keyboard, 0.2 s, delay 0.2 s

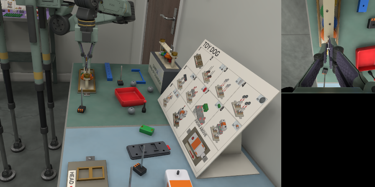R -181 381 956, 0 100 0, 98 0 18, 3. Base. Camera 497, 5 46 89, 100 -10 0

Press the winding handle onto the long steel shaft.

> a1 f2 w5 x3
